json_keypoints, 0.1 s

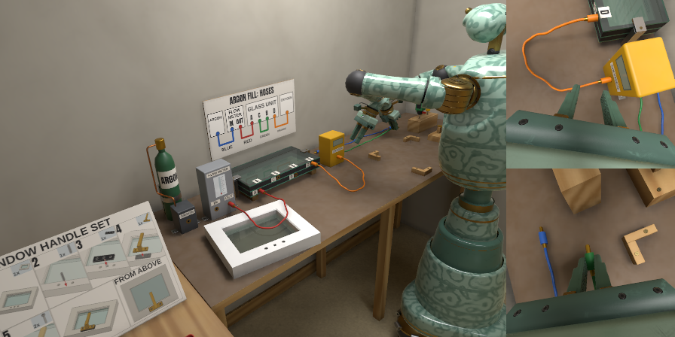R 562 -247 58, -9 -50 -86, -98 17 0, 14. L 460 215 147, 22 45 -87, 90 -43 1, 38. Base. Camera -515 1432 749, 75 -50 -43, -58 -81 -9
{"right": {"points": [572.1, -187.2, 161.2, 578.3, -249.7, 57.5, 545.0, -243.8, 57.5]}, "left": {"points": [433.3, 160.8, 251.1, 485.7, 202.1, 147.3, 433.5, 226.9, 146.9]}, "base": [0.0, 0.0, 0.000]}

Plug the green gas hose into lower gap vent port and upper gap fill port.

{"right": {"points": [552.3, -193.0, 192.1, 552.1, -254.9, 88.9, 532.4, -251.8, 89.0]}, "left": {"points": [443.9, 138.6, 246.7, 496.9, 179.0, 142.8, 445.1, 204.5, 142.3]}, "base": [0.0, -0.1, 0.000]}
